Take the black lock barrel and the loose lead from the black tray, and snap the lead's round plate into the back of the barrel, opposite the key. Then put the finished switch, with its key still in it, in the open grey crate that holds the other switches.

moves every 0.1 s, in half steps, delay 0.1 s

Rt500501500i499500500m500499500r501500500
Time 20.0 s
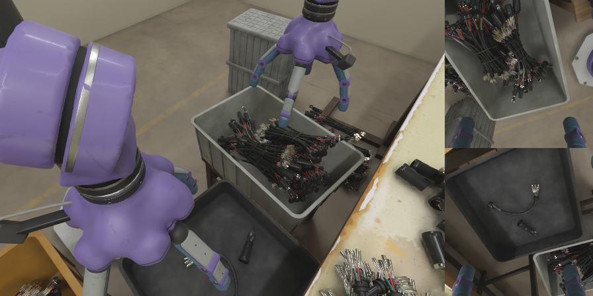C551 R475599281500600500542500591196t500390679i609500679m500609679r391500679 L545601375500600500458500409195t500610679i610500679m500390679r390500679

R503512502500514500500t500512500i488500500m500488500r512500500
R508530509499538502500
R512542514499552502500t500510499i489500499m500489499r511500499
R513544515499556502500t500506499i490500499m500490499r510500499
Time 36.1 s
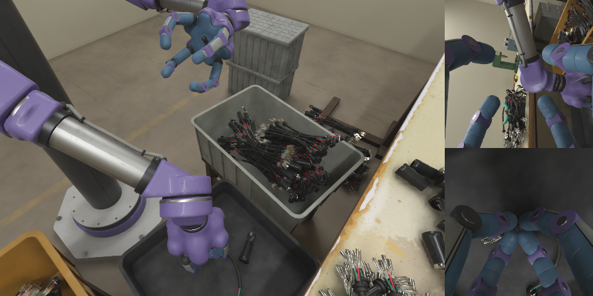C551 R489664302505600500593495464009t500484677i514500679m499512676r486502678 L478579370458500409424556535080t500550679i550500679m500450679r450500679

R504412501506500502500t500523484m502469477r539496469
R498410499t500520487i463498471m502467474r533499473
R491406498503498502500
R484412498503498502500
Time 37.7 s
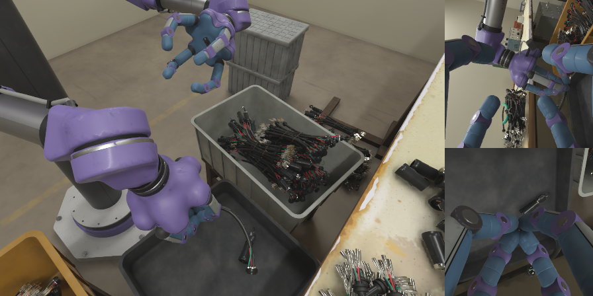C551 R486619306531593519595472484007t500486676i514501678m498511676r490501676 L481580368458500409425557534080t500550679i550500679m500450679r450500679

R491458508514474466500i462499470 L551508464
R491468505514474466500 L551504464500496497500
R493476502516472464500m502467473r536501470 L551502461
R493484502517472462500 L548500459501498496500
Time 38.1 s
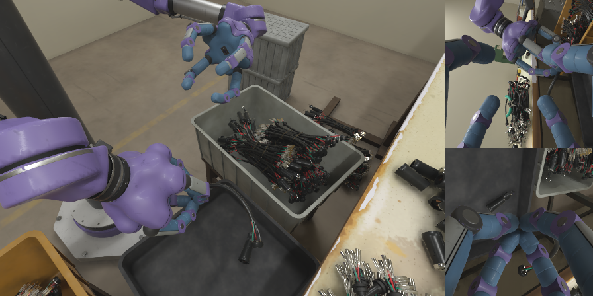C551 R485610308548580535586449498006t500486676i514501678m498511676r490501676 L493581360460499408426559532080t500550679i550500679m500450679r450500679

R496488502516474464500 L546498457499498494500
R494490501516474464500 L543494455
R494490501516474464500 L541494454500500497500
R496492499516474464500t501518487i462498470r536501469 L538490451499500494500
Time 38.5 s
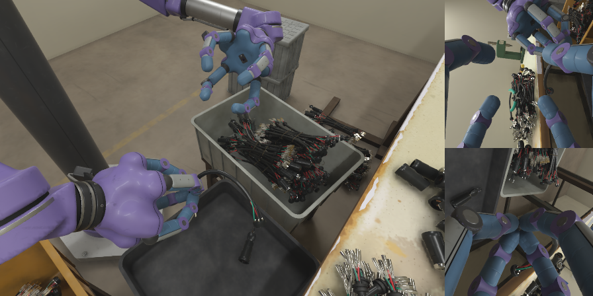C551 R484607309558562553569428507006t500486676i514501678m498511676r490501676 L503581351460499408427561531080t500550679i550500679m500450679r450500679

R496490499516474464500 L535486449499500494500
R497490500516476464500 L526486444500502497500
R497492500516476464500t501518488r536502469 L516488441501502498500
R497490500514474463500 L502492443501500498500
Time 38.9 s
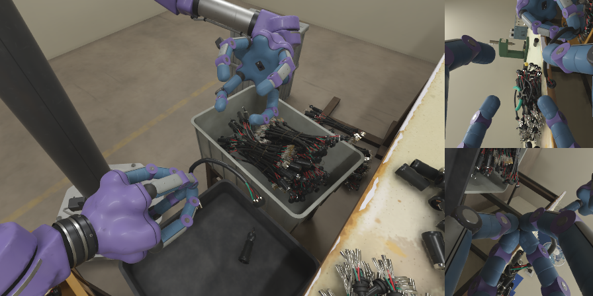C551 R483604310560539570546412509006t500486676i514500678m498511676r490500676 L509578339458499409429563532080t500550679i550500679m500450679r450500679

R496488502513474464500 L491494447501500498500
R498490503514476466500 L486496456501500498500
R499490502514476466500t501518489m501468474 L484498465
R499492502513476467500 L487500472
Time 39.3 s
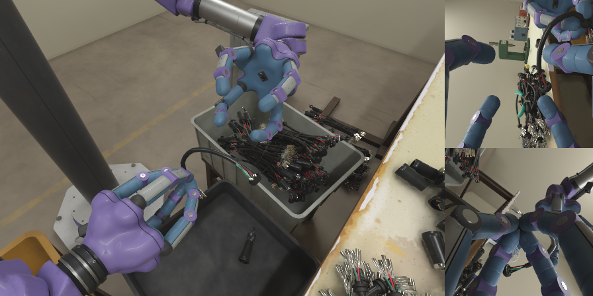C551 R482601311553515584519402505006t500486676i514500678m499511676r490500676 L507577328458500409430564532080t500550679i550500679m500450679r450500679

R500492503511476470500 L489500476
R502494504506484479500t501518489i462499470r537502468 L494500485
R500496503502492491500
Rt501514491i466499475m502472478r533503472
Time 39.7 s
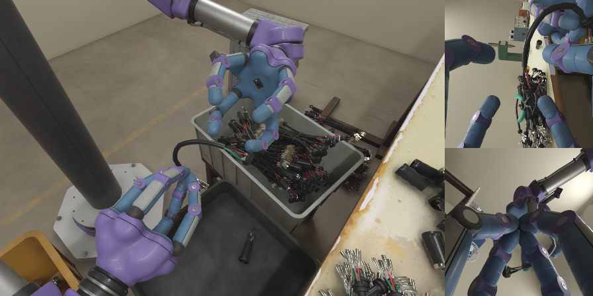C551 R482599311542500591500400500007t500486676i514501678m498511676r490500676 L505577324458500409430564532080t500550679i550500679m500450679r450500679

Rt501509495i472499481m502478484r528503478
Rt501509495 L500500500t500498500i498500500m500502500r502500500
Rt501509495i471499480 L495502496502496501500t500488500i488500500m500512500r512500500
Rt501510494 L491504493505490504500
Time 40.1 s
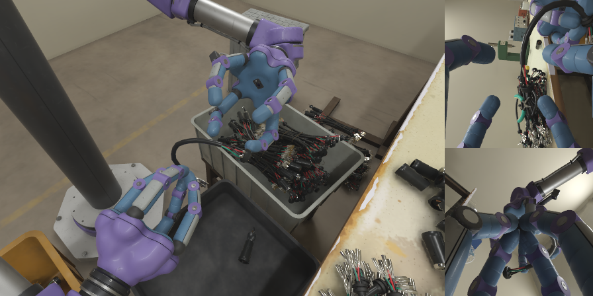C551 R482599311542500591500400500007t500485677i514500679m499511676r490501676 L505577324458500409430564532078t500549679i549500679m500451679r451500679

Rt501510494 L486506489503486505500t500488500i488500500m500512500r512500500
Rt501510495 L487504487503484505500t500495500i496500500m500504500r504500500
Rt501509495 L488504483503486505500t500496499i495500498m500505498r505500498
Rt501509495 L489502479502490504500t500495500i495500500m500505500r505500500
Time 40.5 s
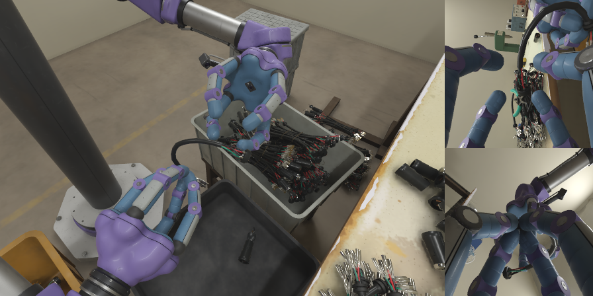C551 R482599311542500591500400500007t500485677i514500679m499511676r490501676 L503578321468502405425560527052t500535679i537500679m500463679r463500679

Rt501510494 L490502477500494503500
Rt501510494r529504477 L492502478502496501500
Rt502509494 L494502482t500498499i498500499m500502499r502500499
Rt502509495 L495500483t500499500i499500500m500501500r501500500
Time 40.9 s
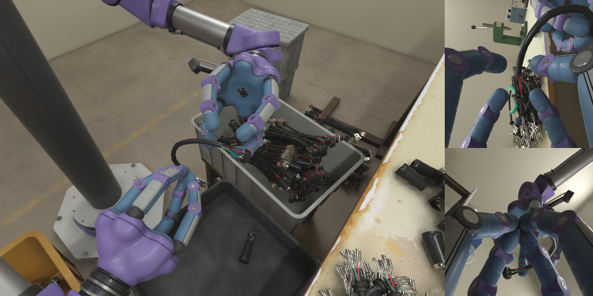C551 R482599311542500591500400500007t500485677i514500679m499511676r490501676 L501578316472503404423559524043t500531679i532500679m500468679r468500679

Rt502509495 L497500490t500500501i499500500m500501500r501500500
Rt502509495 Lt500501501
Rt502509495
Rt502509495 L500500500
Rt502509495 Lt500497499i498500500m500502500r502500500
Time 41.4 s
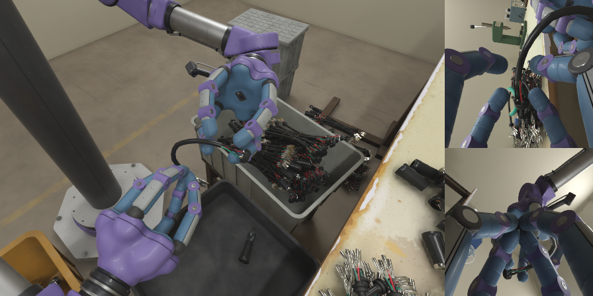C551 R482599311542500591500400500007t500485677i514500679m499511676r490500676 L500578315472503404423559524042t500530679i531500679m500469679r469500679

Rt502509495 Lt500494499i496500500m500504500r504500500
Rt502509495r529504476 Lt500494500i496500500m500504500r505500500
Rt502509495 Lt500496500i495500500m500505500r505500500
Rt502509495 Lt500496500i495500500m500505500r505500500
Rt501511494i467500475r523500484 Lt500495500i495500500m500505500r505500500
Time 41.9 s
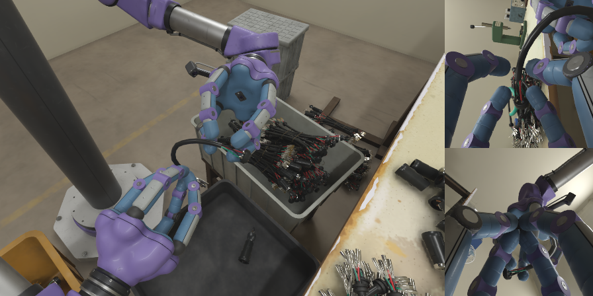C551 R482599311542500591500400500007t500485677i514500679m499511676r490500676 L500578315472503404423559524030t500524679i526500679m500475679r475500679

Rt501511494 Li495500500m500505500r505500500
Rt502510494i468500477r524500483 Lt500495500i495500500m500505500r505500500
Rt502510494m502478484 Lt500495500i495500500m500505500r505500500
Rt502510494i469500478 Lt500495500i495500500m500505500r505500500
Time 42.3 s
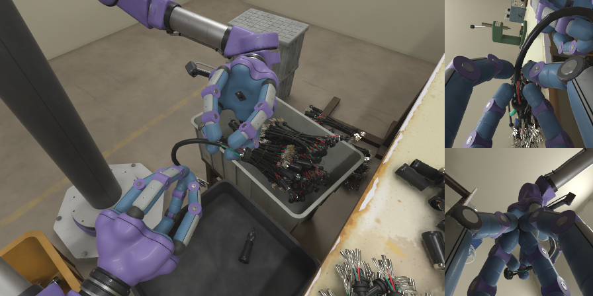C551 R482599311542500591500400500007t500485677i514500678m498511676r490500676 L500578315472503404423559524018t500518679i520500679m500480679r480500679

Rt502510494r525500482 Lt500499500i494500500m500506500r505500500
Rt502510494r525501482 Lt500501500i499500500m500506500r506500500
Rt502510494 Lm500500499r503500499
Rt502510494 Lt500494498i494500497m500505497r505499497
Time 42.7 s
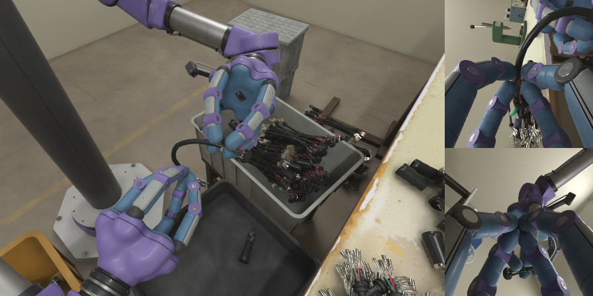C551 R482599311542500591500400500007t500484677i514500678m498511676r490500676 L500578315472503404423559524015t500518679i518500680m501483680r484501680

Rt502510494r526501481 Lt500491496i489500494m499510494r509499494
Rt502510494 Li489501494
Rt502510494 Li491501495
Rt502510495
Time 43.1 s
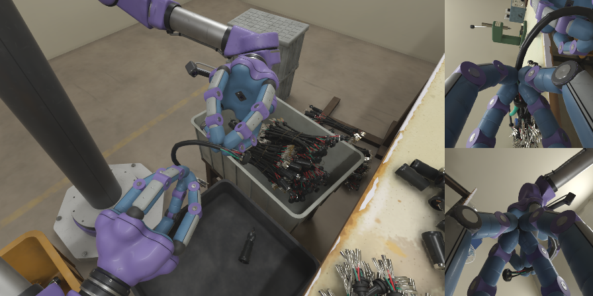C551 R482599311542500591500400500007t500484677i514500678m498511676r490500676 L500578315472503404423559524005t500512677i513499677m501488677r488501677

Rt501510495i470500479
Rt501510495 Li494501497
Rt501510494 Lt500499499i497501498m499503498r503499498
Rt501510494r526501480 Lt500506500i504501500m499495500r495499500
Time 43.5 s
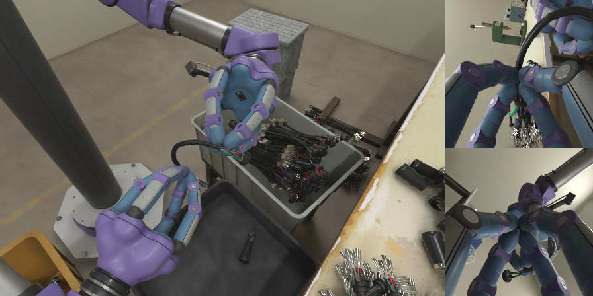C551 R482599311542500591500400500008t500484677i514500678m498511676r490500676 L500578315472503404423559524005t500512677i513499677m501488677r488501677

Rt501510494 Lt500512501i511501501m499488501r488499501
Rt501510494r527502480 Lt500512502i513501502m500487502r487499502
Rt501510495 Li510500502r490500502
Rt501509495 Lt500503501
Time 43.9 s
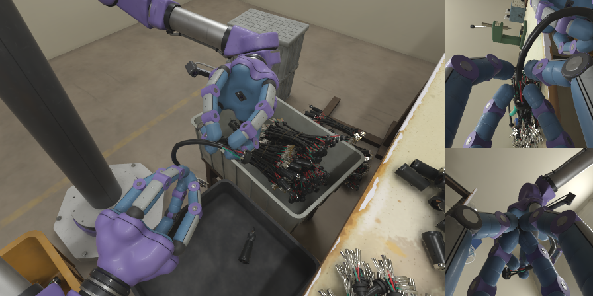C551 R482599311542500591500400500007t500485677i514500678m498511676r490500676 L500578315472503404423559524029t500525679i524500678m500476679r476500678

Rt501509494
Rt501510494
Rt501509494r527502479
Rt501509495
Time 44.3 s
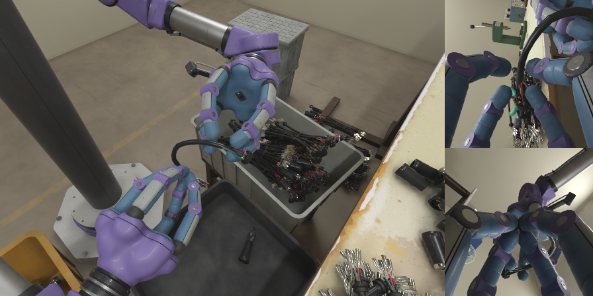C551 R482599311542500591500400500008t500484677i514500678m498511676r490500676 L500578315472503404423559524032t500525679i526500679m500474679r474500679

Rt501509495i471500480
Rt501509495r528502479
Rt501509495
Rt501509496 L501502498
Rt501509495 L502502497500500503500
Rt501509495 L501502496501500506500
Rt501509495r528503478 L501502496502500507500
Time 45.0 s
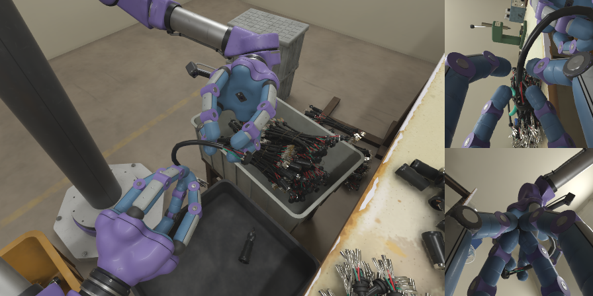C551 R482599311542500591500400500008t500484677i514500678m498511676r490500676 L501579314472502404422558524032t500525679i526500679m500474679r474500679

Rt501509495
Rt501509495
Rt501509495
Rt501509495
Rt501509495r529503477 Lt500497500i498500500m500503500r502500500
Rt501509495 Lt500494500i495500500m500505500r505500500
Rt501509495 Lm500505500
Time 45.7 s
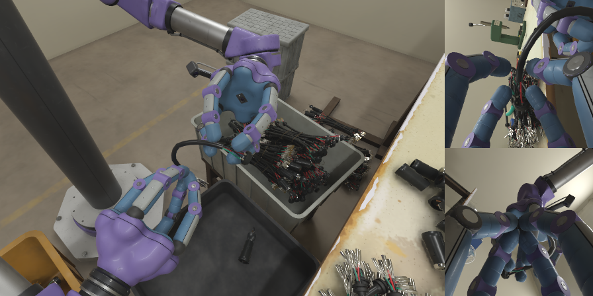C551 R482599311542500591500400500008t500484677i514500678m498511676r490500676 L501579314472502404421555525029t500524679i525500679m500475679r475500679

Rt501509495i472500481 Lt500494500i495500500m500506500r505500500
Rt501509495 Lt500494500i495500500m500506500r505500500
Rt501509495 Lt500494500i495500500m500506500r505500500
Rt501509495 Lt500499499i494500499m500506499r506500499
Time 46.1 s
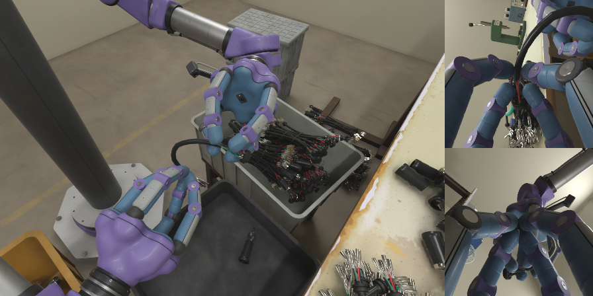C551 R482599311542500591500400500008t500484677i514500678m498511676r490500676 L501579314472503404421555525016t500517680i520500679m500481680r481500679

Rt501509496 Li499500499m500501499r506500500
Rt501509495 Lt500495498i496501498m500505498r503500499
Rt501509495r530503476 Lt500491496i492501495m499508495r506499496
Rt501512493i468501477r523500484 Lt500490496i489501495m499511494r507499495
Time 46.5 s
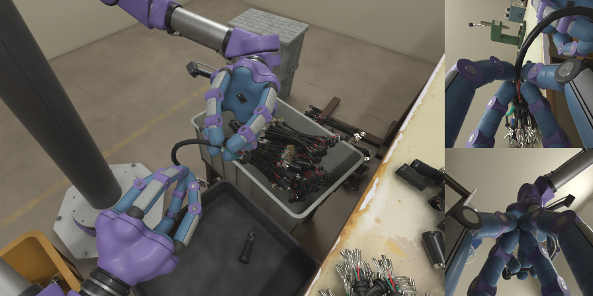C551 R482599311542500591500400500008t500484677i514500679m498511676r490500676 L501579314472502404421555525013t500516679i519499679m501483680r485501679

Rt501511494i470501479r525500482 Li489501494
Rt501511494 Li489502495r505498497
Rt501510494i471501480m501475482 Lt500494497m498509496r505497497
Rt501510494 Li490503495
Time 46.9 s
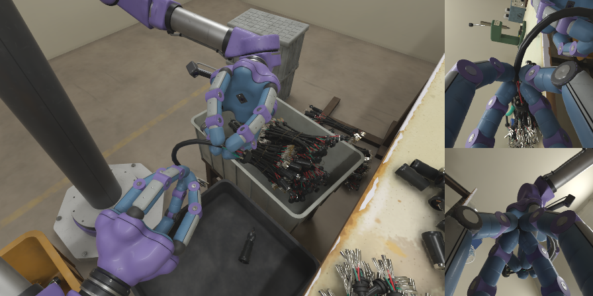C551 R482599311542500591500400500007t500485677i514500678m498511676r490500676 L501579314472503404421555525009t500514679i518498679m501485678r486501677

Rt501510494
Rt501511494i470500479m502478484r526500481 Li488503494m498510495
Rt501511494 Lt500485491i477503486m498521487r516496490
Rt501510494 Lt501476484i465503475m498533476r529496479
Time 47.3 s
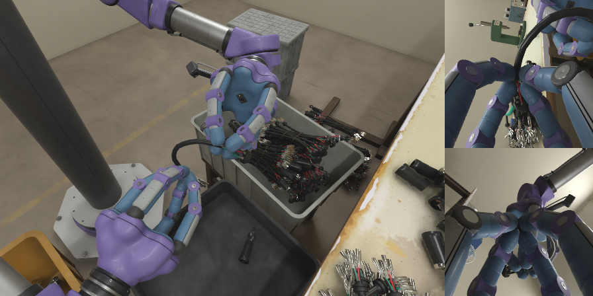C551 R482599311542500591500400500008t500484677i514500678m498511676r490500676 L501579314472503404421555525009t500514679i517498679m501485679r486501677

Rt501510494 Lt501472480i460504469m498538470r534496473
Rt501513493i468500477m502475482r529501478 L501500498m495536472r530495477
R500500500t501515491i465500473m502472478r532501474 Lt501474482
Rt501518489i462500470m501466472r535501470 Lt501475482i462506470r529495478
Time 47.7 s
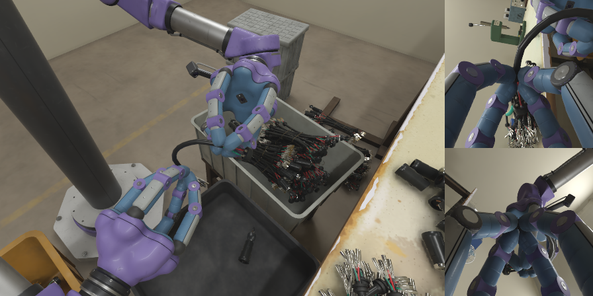C551 R482599311542500591500400500007t500485677i513501678m498511676r490500676 L501579314472503404421556525004t500512678i515497678m503488677r490502675

Rt501518489m501466471r536501470
Rt501518489
Rt501516490i465500474m501468474r533501473 Lt501474482i462507469m494535472r529494478
Rt501507496i483500490m501485490r516500490 Lt501474482i462508469
Rt500499500i501500500m500501500r499500500 Lt501474482
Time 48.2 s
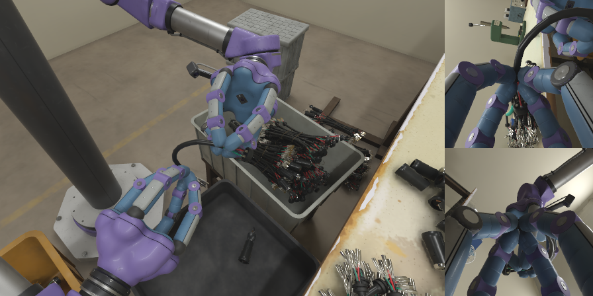C551 R482599311542500591500400500007t500485677i513501678m498511676r490500676 L501579314472503404421556525004t500512678i515497678m503488677r490502675

Rt500497500i502500500m500503500r498500500 Lt502474482m493535473r528493479
Rt500495500i504500500m500504500r496500500 Lt502474482
Rt500486501i516499500m501514501r486501501 Lt502474482i462509470
Rt500483501i523499500m501520502r479501502 Lt502474482r528492479
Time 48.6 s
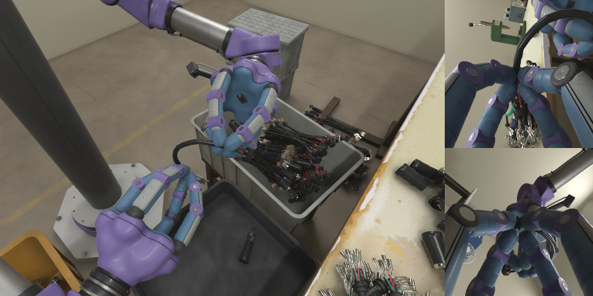C551 R482599311542500591500400500020t500478678i519501679m498517676r484500677 L501579314472502404421556525004t500512678i515497678m503488677r490502675

Rt500487501i517499500m502518502r481500502 Lt502474482i462510470
Lt502474482i462510469
Rm501505501 Lt502474481i462511469m492535472
Rr498500500 Lt502474481r528491479
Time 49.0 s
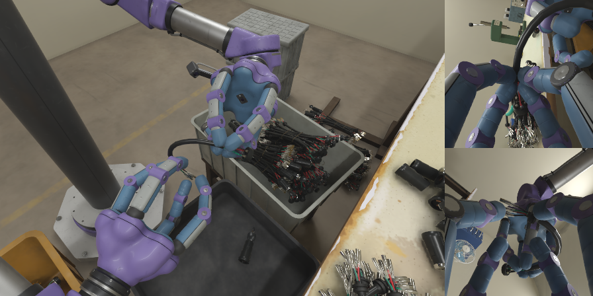C551 R482599311542500591500400500050t500465679i536500679m500534678r466500679 L501579314472502404421555525004t500512678i515497678m503488677r489502675

R487500477 Lt502474481
R472500445r499500500 Lt503474481i462512469
R464510423490498497500m500501500 Lt503474481r528490479
R467522418475494493500 L499500502t503474482
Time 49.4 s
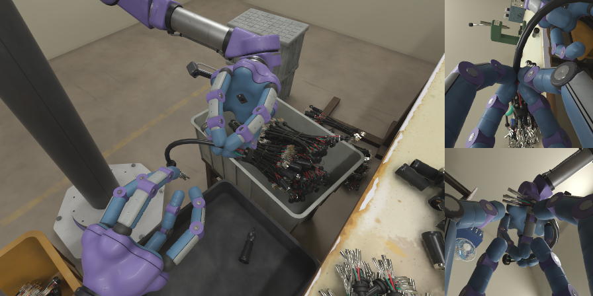C551 R477600301541503591499400503051t500465679i536500679m500535679r465500678 L501579314472503404421555525004t500512678i515497678m503488677r489502675

R485530438463490489500 L490502513498502496500t503474482
R506538467454488487500 L477508530495506491500t503474482i462513469m491535473
R518542486448488485500 L465512548491510485500t503474482r527489480
R521544489446488485500 L456512559490514484500t503474481m491535472
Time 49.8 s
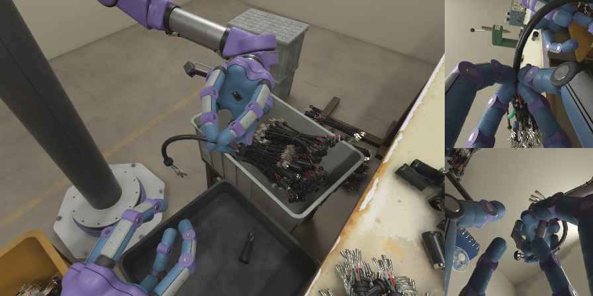C551 R477608292536527589488407533052t500465679i536500679m500536679r464500679 L496580320468501405425561526004t500512678i515497678m503488677r489502675

R520544488447488486500 L449514565489516481500t503474481i462514468
R520546488447488486500 L447516568488518480500t503474481
R522544492447488486500 L447514568488518480500t503474481r527488480
R527540498447490484500 L448514566488518480500t504474481m490535472
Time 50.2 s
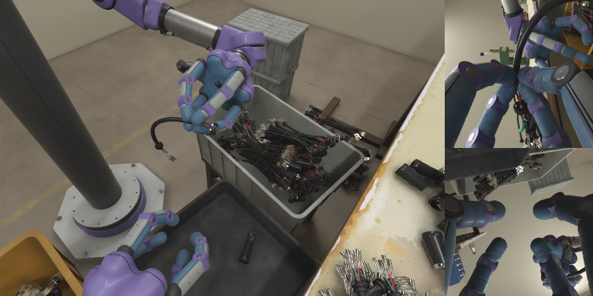C551 R481619289532556576473428564052t500465679i536500679m500536679r464500679 L485583334458500409438573528004t500512678i515497677m503488677r489502676

R533536506447490484500 L448514566488518480500t504474481i461515468
R539534512447490484500 L448514566488518480500t504474481
R544532515447490484500 L449514565488516480500t504474481r527487480
R546530519448490485500 L451514563486516482500t504474481i461516468
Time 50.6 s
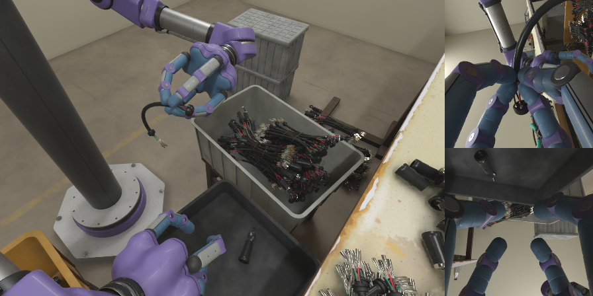C551 R489628290535577553459462583052t500465679i536500679m500536679r464500679 L473586349448500415454584528005t500512678i515497677m503488677r489501676

R546530519448490485500 L457512555490516484500t504474481
R545532520446490485500 L465510544493514487500t504474481m489535472
R545532520447488484500 L479506527t504474481i461516467
R545532520447488484500 L491502511497504498500t504474481i461517467r527486480
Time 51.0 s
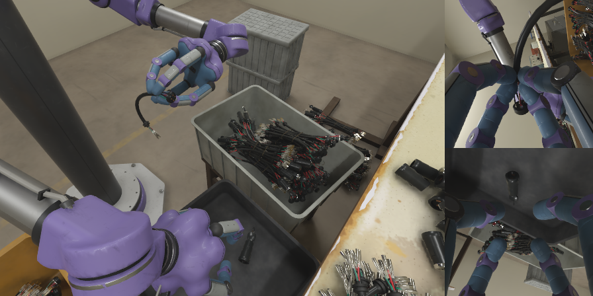C551 R499635293541588524449500586052t500465679i536500679m500536679r464500679 L465589358441501419464590527005t500512678i515498677m503488677r489501676

R545532517447490484500 Lt504474481
R544532519448492485500 Lt504474481
R530522516463494489500 Lt504474481
R513508510482498494500 Lt505474481i461518467m488535472r527485480
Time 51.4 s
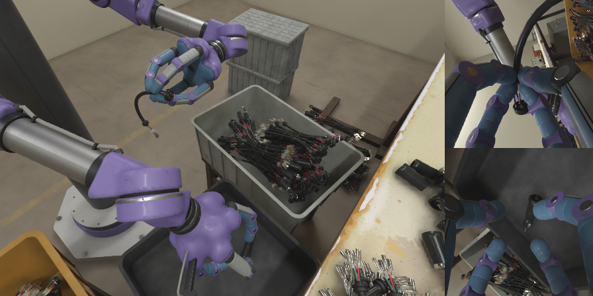C551 R508641295548587498444533576052t500465679i536500679m500536679r464500679 L465589358441500420465590526005t500512678i515498677m503488677r489501676

Lt505474481
Lt505474481
Lt505474481
Lt505473481
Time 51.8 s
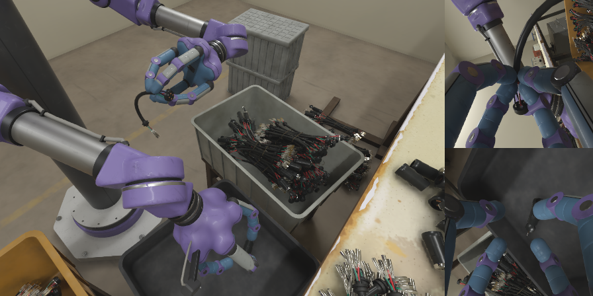C551 R508641295549587495445536575052t500465679i536500679m500536679r464500679 L465589358440500420465590526005t500512678i515498677m503488677r489501676

Rt500501500i500500501m500500501r500500501 Lt505473481i461519466r526484480
Rt500508501i499501504m500499504r501501504 Lt505473480m487535472
Rt500534497i503503508m500504508r496502509 Lt505473480
Rt500555485i496504509m500496509r503503509 Lt505473480
Rt500551481i495504506r505503506 Lt505473481
